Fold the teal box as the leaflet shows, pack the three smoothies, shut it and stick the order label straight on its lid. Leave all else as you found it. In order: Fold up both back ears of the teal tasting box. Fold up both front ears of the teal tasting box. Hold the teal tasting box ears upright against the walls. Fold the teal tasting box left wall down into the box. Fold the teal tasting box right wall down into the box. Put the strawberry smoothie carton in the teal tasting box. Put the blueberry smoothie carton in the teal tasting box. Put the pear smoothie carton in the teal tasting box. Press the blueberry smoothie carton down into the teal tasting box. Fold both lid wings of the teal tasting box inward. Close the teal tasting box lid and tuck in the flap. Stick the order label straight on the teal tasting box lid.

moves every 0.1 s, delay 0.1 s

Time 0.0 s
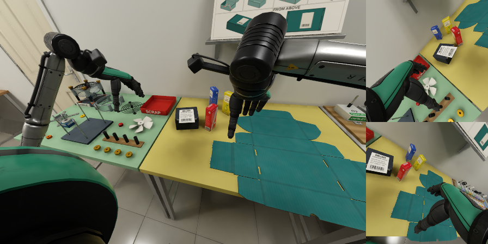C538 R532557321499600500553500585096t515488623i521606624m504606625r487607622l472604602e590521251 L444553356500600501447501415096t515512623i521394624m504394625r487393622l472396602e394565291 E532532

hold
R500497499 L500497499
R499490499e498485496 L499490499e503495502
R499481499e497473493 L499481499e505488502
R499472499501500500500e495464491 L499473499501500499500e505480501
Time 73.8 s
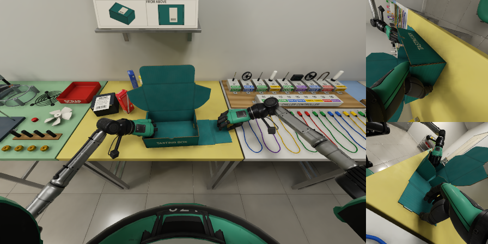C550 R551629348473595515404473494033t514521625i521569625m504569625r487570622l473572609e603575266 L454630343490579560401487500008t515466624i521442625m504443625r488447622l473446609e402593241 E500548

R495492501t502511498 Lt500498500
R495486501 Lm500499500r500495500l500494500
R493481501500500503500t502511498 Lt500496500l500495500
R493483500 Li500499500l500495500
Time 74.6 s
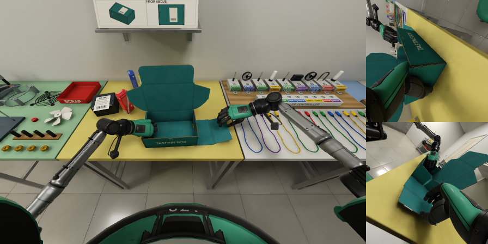C550 R550621348470594514405470494032t515523624i521569625m504569625r487570622l473572609e604573266 L454630343489579560401487499009t515467625i521442625m504442625r488442622l473440609e402593241 E500548

Rt502513497 Lt500493498
hold
Rt502509498 Lt500492498
hold
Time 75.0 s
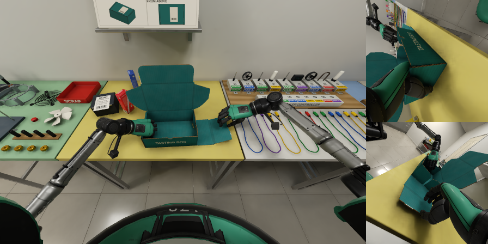C550 R550621348471594514404471494028t515526624i521569625m504569625r487570622l473572609e605573265 L454630342489579560401487499009t515467625i521442625m504442625r488442622l473440609e402592241 E500548

L501501500t500492498
R496499499500500501500t501508499 L501503500501500500500t500491497
R494498498501500503500t501507499 L502505499502500501500
R492493498501500505500 Lt500491497
R490487499500500508500 Lt500490497
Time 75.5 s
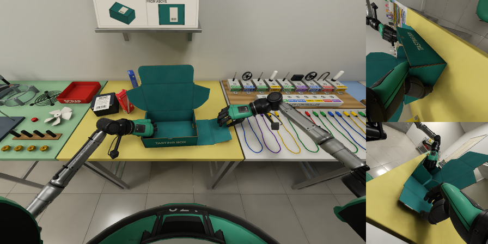C550 R550621347470594515405470494030t515525624i521569625m504569625r487570622l473572609e605573265 L454630343488579561401486499009t515466625i521442625m504442625r488442622l473440609e402592240 E500548

R487483499499500509500 L501505499501501500500
R486484499499500510500 Lt500489497
R488490499499500508500 Lt501488497
Rt502511498
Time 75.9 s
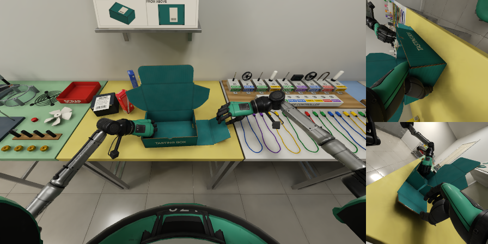C550 R546615347461591515408461494032t515523625i521569625m504569625r487570622l473572609e605574264 L453630343488579561401485499010t515467625i521442625m504442625r488442622l473440609e402592241 E500548

Rt502511498 Lt501487496
Rt502511498
Lt501487496
R499503500500499501500t503511498 Lt501487496
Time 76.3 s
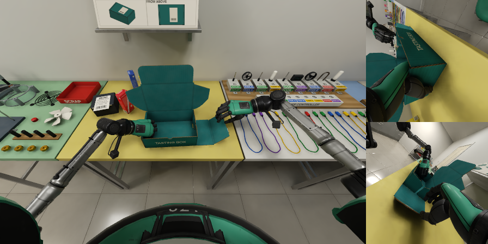C550 R545613347458589515409458495030t514524624i521569625m504569625r487570622l473572609e605574264 L453630343488579560401485499009t515466625i521442625m504442625r488442622l473440609e402592241 E500548

R507504501500499500500 Lt501486496
R517507502500499499500
R524515502500500497500t502506498 Lt501486496
R525522501500500496500t499494501 Li500501500
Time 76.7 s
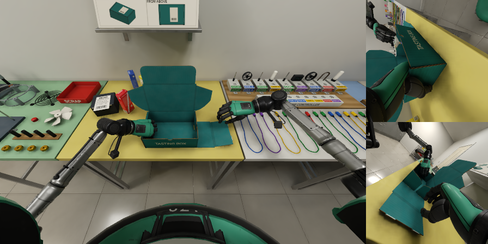C550 R548614347458590515409459494021t517533623i521569625m504569625r487570622l473572609e605574264 L454630343488579560401486499006t514463624i521441625m504442625r488442622l473440609e402593241 E500548

R517527500500500496500t498491502 Li500502500
R507526501500500497500t498492502 Lt502490497m501501500
R497522501500500497500t499495501
R490515501 Lt502491497
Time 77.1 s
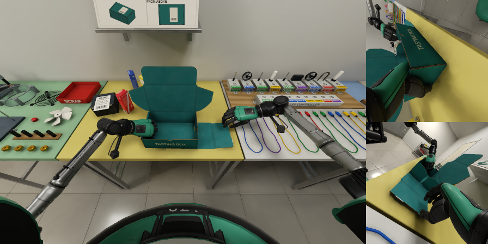C550 R556624348463592515407463494028t515526624i521569625m504569625r487570622l473572609e604575265 L454630343488579561401486499006t514462624i521441626m504441626r488442622l473440609e402593240 E500548

R486508500t500499500 Li500502499m500501499
R483503500
R481498499500500501500e499500501 Lt502491497i500503499m500501499
R480495499500500503500t501509499 Lt502492497
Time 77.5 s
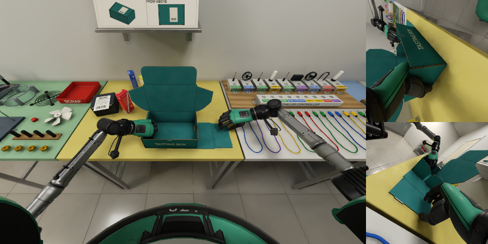C550 R552628348465592515406465494038t514517625i521569625m504569625r487570622l473572609e602577265 L454630343488579561401486499006t515463624i521442625m504442625r488442622l473440609e402592240 E500548

R481487499499500506500t502515498
R481477498499499508500t502512499i500499500r500497500l500497500
R484468494499500509500t501507499i500495499m500497500r500498500l500498500
R482464491500500509500t500507499i500493499m500496500r500497500l500497500 Lm499500501
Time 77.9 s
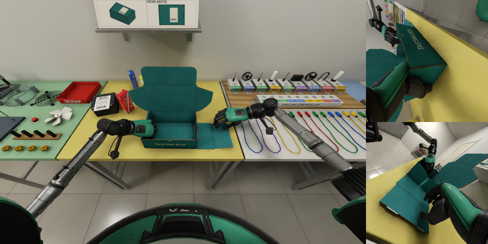C550 R545623347460590515408460494030t515524624i521569625m504569625r487569622l473571609e602577265 L454630343489579561401486500006t515463624i521442625m504442625r488442622l473440609e402592240 E500548

R475465493500500504500t500502500i500498500m500498500
R468468497500500498500t500498500i500502500
R462471499500500493500t500502500i500499500m500499500
R459474498501500490500t500501500i500500501e498489517 Lt502492498
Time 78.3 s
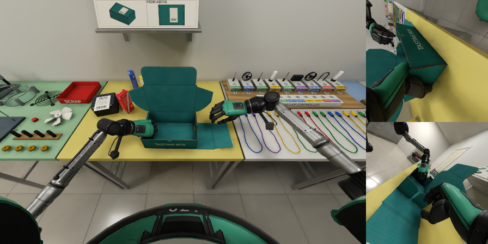C550 R535609344455588514411455494024t515527624i521565625m504566625r487566622l473568609e604576264 L454630343488578561401486500006t515463624i521442625m503442626r488442622l473440609e402593241 E500548

R457477498501500489500t500503500i500499500m500499500
R456481498501500489500t500498500i500501500 Lt501493498
R454486498501500489500t500501500i500499499
R453492498501500489500t500506499i500497499m500499500
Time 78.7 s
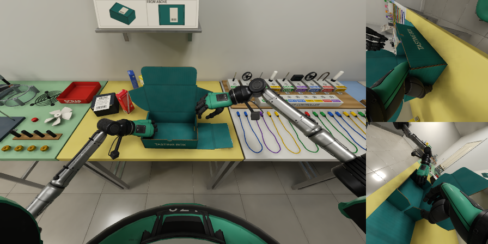C550 R519600343469594515405469494022t515528624i521565625m504565625r487566622l473568609e602572271 L454630343488578561401486500006t515463624i521442625m503442626r488442622l473440609e402593240 E500548

R454502498500500491500t501511498i500494499m500497499
R458513498500500494500t500498501i500503501m500501500 Lt502493498
R465525498
R474531498t499491502i500506501m500504501r500502500l500502500
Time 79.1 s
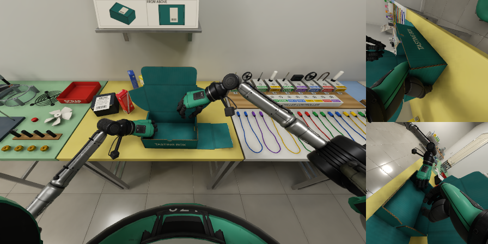C550 R501600342481597515402482494013t516534623i521561624m504564624r487566622l473568609e592572281 L454630343488578561401486500006t515463624i521442625m503442626r488442622l473440609e402593240 E500548

R486531498i500503500
R495526500i500502500m500502500r500502500l500502500 Lt502494498i500503500
R501518501t500499500
R502510501
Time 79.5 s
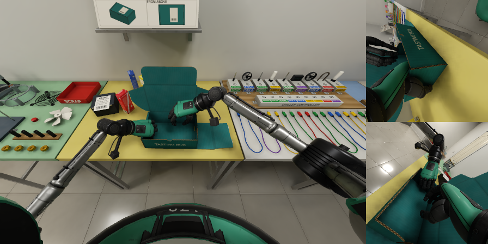C550 R494612341481597516402482494027t515526625i521568625m504568625r487568622l473570609e586577281 L454630343488578561401486500006t515464624i521442625m503442626r488442622l473440609e402593240 E500548

R502503500
R501499500t500499500i500501500m500501500r500501500l500501500
R501491501
R503480501t500497500i500503500m500503500r500503500l500503500
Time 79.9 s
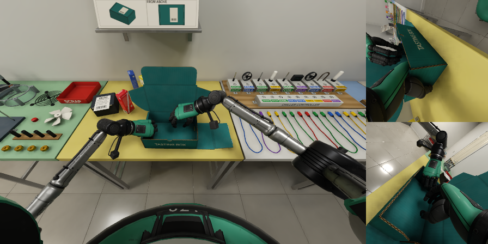C550 R494614341481597516402482494028t515525625i521568625m504568625r487569622l473571609e586577280 L454630343489578561401486500006t515464624i521443626m503442626r488442622l473440609e402592240 E500548

R508467502e510486506 Lt501493498
R516459502t500497500i500503500m500503500r500503500l499503500 Li500501499
R525460503t500496500i500504500m500504500r500504500l499504500
R532466503500500502500i500503500m500503500r500503500l500503500
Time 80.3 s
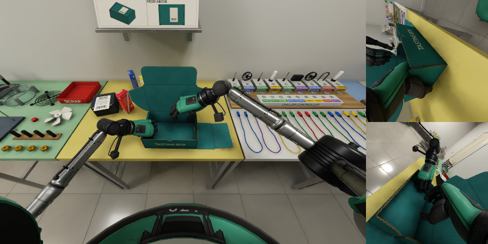C550 R498603342481597516402482494034t515523625i521571625m504571625r487572622l473574609e590573282 L454630342489578561401486500006t515464624i521443626m503442626r488442622l473440609e402592240 E500548

R537475503500500503500t500495500i500505500m500505500r500505500l500505500
R538483503499500504500t500497500i500502500m500502500r500502500l500502500
R537490503499500504500t500494500i500506500m500506500r500506500l500506500
R538495503499500504500t501497500i500502500m500502500r500502500l500502500
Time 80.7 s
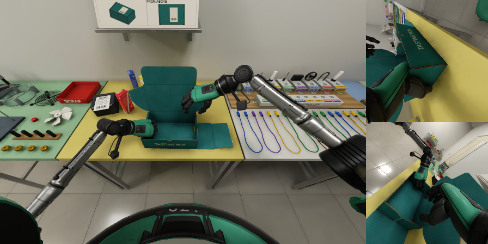C550 R511592342478596516403478494044t514518625i521576625m504576625r487577622l472579609e598568278 L454630343489578561401486500007t515464624i521442625m503442626r488442622l473440609e402592240 E500548

R543500503499500503500t501493500i500506500m500507500r500506500l500507500 Lt501494499
R549503504499500503500t500498500i500502500m500502500r500502500l500502500
R553506504499500503500t500494500i500506500m500506500r500506500l500505500
R549507504500500503500t500497500i500503500m500502500r500503500l500502500
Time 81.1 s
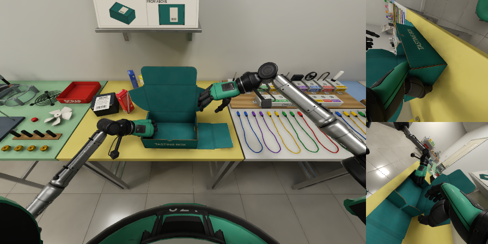C550 R525590343473595516404474494054t515513625i521581626m504581625r487581622l472585610e606567271 L454630343489578561401486500006t515464624i521442625m503442626r488442622l473440609e402592240 E500548

R538507503500500502500t500496500i500504500m500504500r500504500l500504500
R524505502e507495494
R511503501 Lt501495498
hold
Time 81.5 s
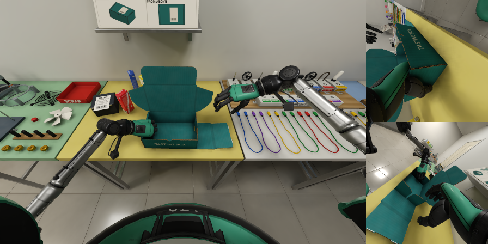C550 R544593345470594516405470494063t515508625i521586626m504586625r487586622l472589609e610565265 L454630343489578561401486500006t515464625i521442625m503442626r488442622l473440609e402592240 E500548

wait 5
R500500500
Lt501495499
hold
hold
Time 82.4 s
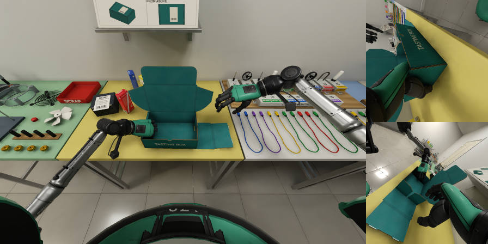C550 R544593344470594516405471494064t515508625i521586626m504586625r487587622l472589609e611565265 L454630342489578561401486500007t515464624i521442625m503442626r488442622l473440609e402592240 E500548

R502502500t500501500r500499500l500498500
R503505499t500505500i500497500m500498500r500495500l500494500
R505509497500501500500t500501500i500498500r500498500l500499500
R507512495500502500500t500504500i500495500m500495500r500495500l500496500
R508514494500503499500t500503500i500495500m500495500r500495500l500496500
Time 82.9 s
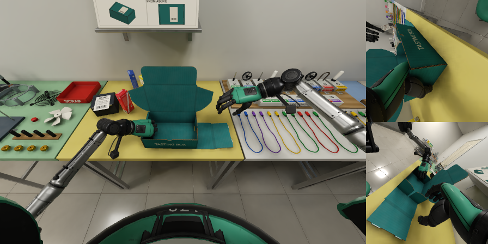C550 R545595344470594516405471494059t515511625i521584626m504585625r487583622l473585609e611565264 L454630342489578561401486500007t515464624i521442625m503442626r488442622l473440609e402592240 E500548

R508516495t500506500i500495500m500495500l500496500
R508517495500502499500t500503500i500495500m500495500r500495500l500496500
R508517496500502500500t500504500i500495500m500495500r500494500l500496500
R508517496500502500500t500504500i500495500m500495500r500494500
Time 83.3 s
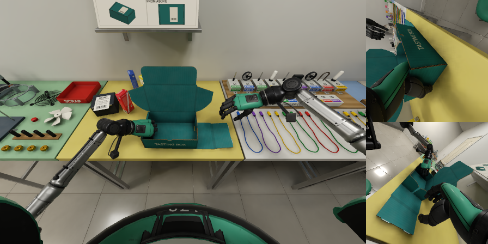C550 R549601342471594517404471497049t515515625i521578626m504579625r487578622l473581609e613565260 L454630343489578561401486500007t515464624i521442625m503442626r488442622l473440609e402592240 E500548

R507517496499502500500t500504500i500494500m500495500r500494500l500496500
R506518497t500505500i500495500m500495500l500496500
R506518497500501499500t500505500i500496500m500495500l500496500 Lt501496499
R506518498t500502500i500499500m500499500l500497500
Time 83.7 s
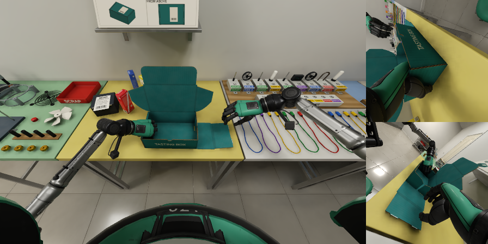C550 R552609340472594517404471500036t515520625i521571626m504572625r487570622l473575609e614566257 L454630343489578561401486500007t515464624i521442625m503442626r488442622l473440609e402592240 E500548

R506519498t500506499i500496500m500499500
R506528499t500502500i500499500m500499500
R506536499
R505533499e494508500
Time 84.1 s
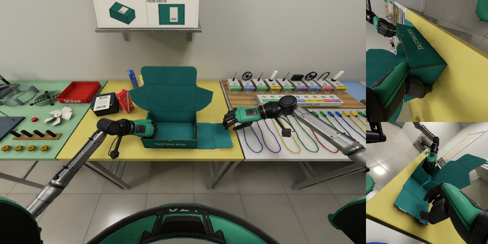C550 R554618339473595517404472500029t515525624i521568626m504570625r487570622l473573609e614568255 L454630343489578561401486500007t515464624i521442625m503442626r488442622l473440609e402592240 E500548

R503521500i500501500
R502509501
R500504501
hold
